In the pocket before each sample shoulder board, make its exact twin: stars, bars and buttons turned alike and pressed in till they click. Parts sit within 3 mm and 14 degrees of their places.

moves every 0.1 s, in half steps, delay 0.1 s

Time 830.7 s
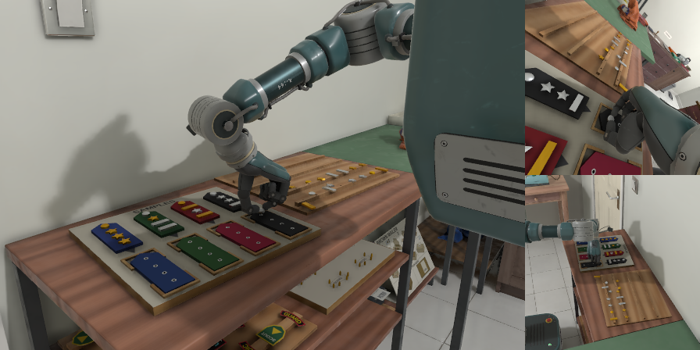C518 R499575426501600500578500562003t518533607i518558608m506545563r490543556l478542551e546493438

hold
hold
R499498497
R499492497
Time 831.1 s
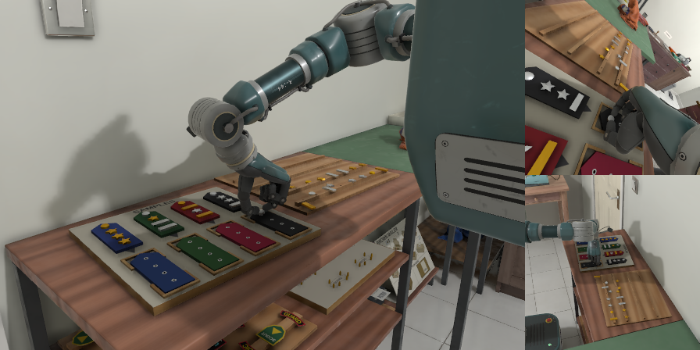C518 R499575426500600500578499562003t518533607i518558608m506545563r490543556l478542551e546493438

hold
R501494498
hold
hold
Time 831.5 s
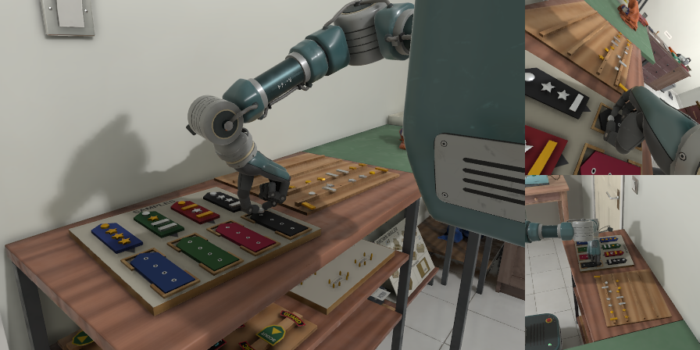C518 R499574426500600500578500562003t518533607i518558608m506545563r490543556l478542551e546492438

R499498497
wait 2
R501500498
R501502498
R501506498e498498499
R499508497
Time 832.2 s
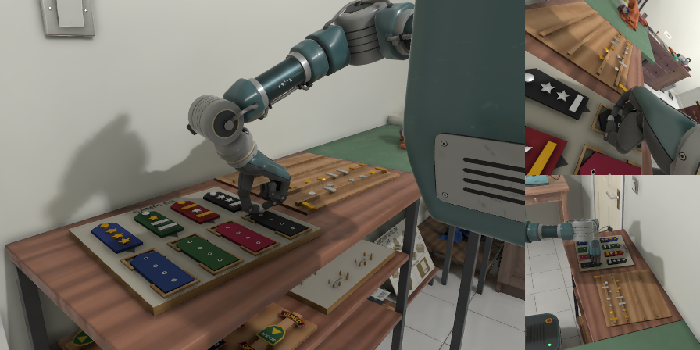C518 R499575426500600500578500562003t518533607i518558608m506545563r490543556l478542551e546492438

R499506497
hold
hold
hold
Rt500503498i501496498
